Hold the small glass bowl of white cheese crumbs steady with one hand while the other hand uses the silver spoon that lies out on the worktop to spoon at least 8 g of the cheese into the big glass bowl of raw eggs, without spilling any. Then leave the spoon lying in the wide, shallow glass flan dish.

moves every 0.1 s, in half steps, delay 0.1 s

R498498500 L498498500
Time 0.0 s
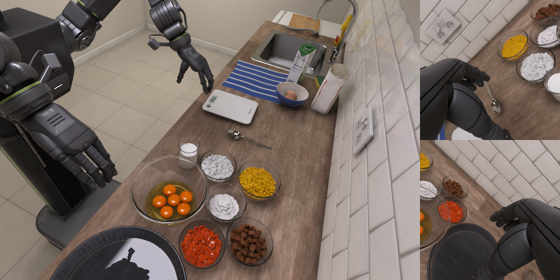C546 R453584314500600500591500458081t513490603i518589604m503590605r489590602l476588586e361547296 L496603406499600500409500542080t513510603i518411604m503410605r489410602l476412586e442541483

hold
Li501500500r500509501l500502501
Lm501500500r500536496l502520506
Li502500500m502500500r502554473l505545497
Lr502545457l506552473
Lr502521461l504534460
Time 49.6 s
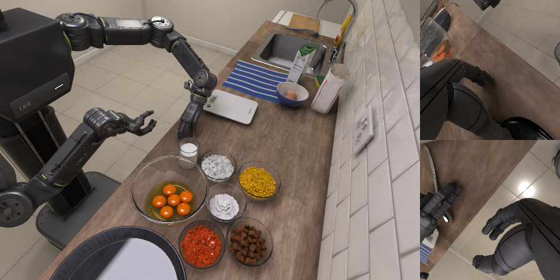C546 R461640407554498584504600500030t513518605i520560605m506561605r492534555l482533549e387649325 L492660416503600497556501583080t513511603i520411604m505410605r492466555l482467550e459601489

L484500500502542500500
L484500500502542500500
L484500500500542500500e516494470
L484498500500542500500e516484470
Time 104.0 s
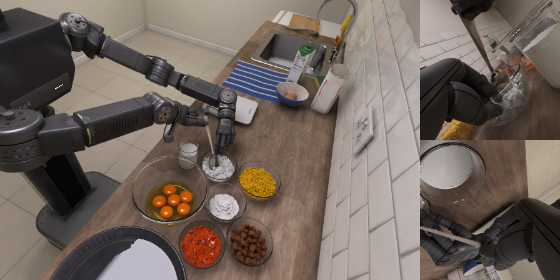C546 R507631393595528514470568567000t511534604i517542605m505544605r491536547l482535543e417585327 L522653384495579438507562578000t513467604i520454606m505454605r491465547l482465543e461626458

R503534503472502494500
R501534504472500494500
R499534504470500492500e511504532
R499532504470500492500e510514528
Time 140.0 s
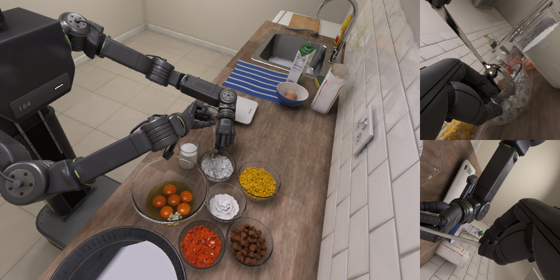C546 R511618382592531524473505596000t512533604i517542605m505544605r491536547l482535543e411619324 L522653384495579438507562578000t513467604i521455606m505454605r491464547l482465543e461625458

R491526516470498492500
R490522521461496492500
R489522523455494492500
R489522525453494492500
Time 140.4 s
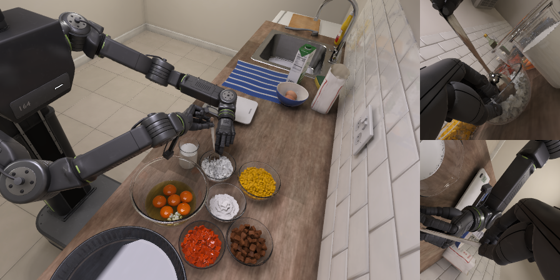C546 R510623385593531520472524593000t512533604i517542605m505544605r491536547l482535543e412616324 L521653384495579438507562578000t513467604i521455606m505454605r491464547l482465543e461625458

R489524525453496492500
R489524523453496492500
R491526523453498492500
R491526523453498492500
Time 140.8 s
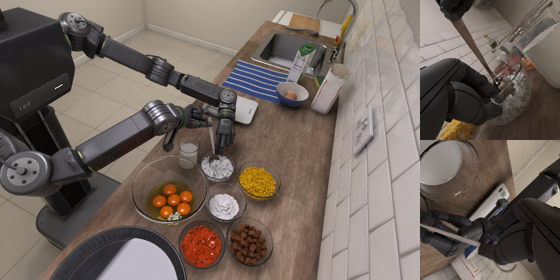C546 R509627389594531514472548583000t512533604i517542605m505543605r491536547l482535543e414612325 L522653384495579438507562578000t513467604i521455606m505454605r491464547l482465543e461625458

R493528522453498492500
R492532520455498492500
R493534516459500491500
R493536516461500490500
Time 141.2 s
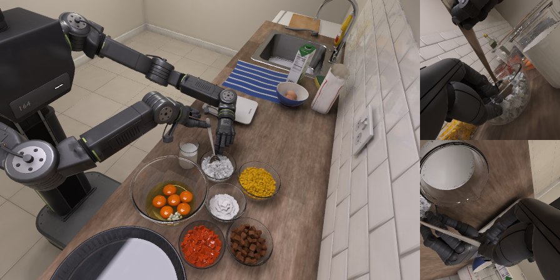C546 R509632392595529507474568568000t512533604i517542605m505543604r491536547l482535543e416608328 L522653384495579438507562578000t513467604i521454606m505454605r491464547l482465543e461625458

R493536514463500490500
R495536513465500491500
R495536513465500491500
R494534512465502489500t504518492m499496498
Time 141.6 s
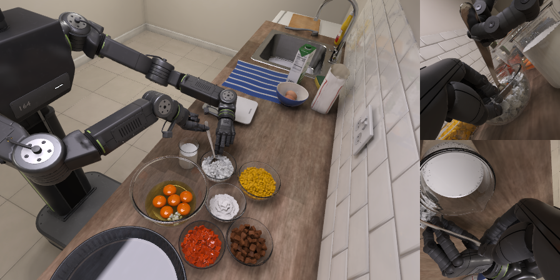C546 R508637394597526502477580555000t512533604i517542605m505543604r491536547l482535543e418608331 L522653384495579438507562578000t513467604i521454606m505454605r491464547l482465543e461625458

R492532512467502489500
R492530512467502489500
R492528512469500489500
R494524512469500489500t503518493m500497499
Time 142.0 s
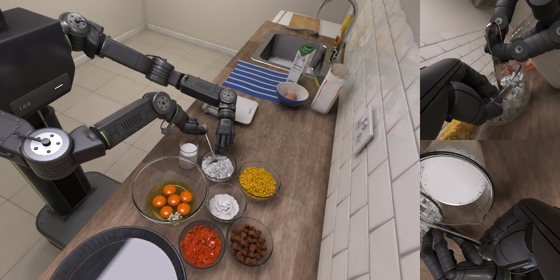C546 R508643396598519497483591537000t512533604i517543605m504543604r491536547l482535543e419608337 L522653384495579438507562578000t513467604i521454606m505454605r491464547l482465543e461625458

R494520512469500489500
R494516512469500489500
R492514512471502488500
R492512510471500488500
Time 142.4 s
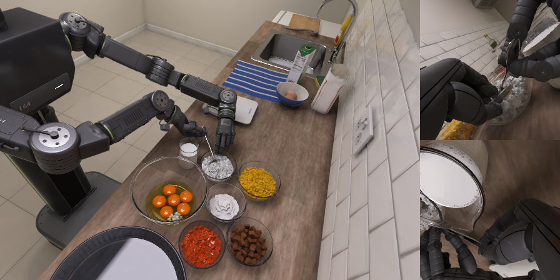C546 R507646398599512494489597521000t512533604i517543605m504543605r491536547l482535543e421608341 L522653384495579438507562578000t513467604i521454606m505454605r491464547l482465543e461625458

R490508510469500489500
R488506511466498487500e502514528
R488502511464496487500e499516525
R486496509464494487500e500512520
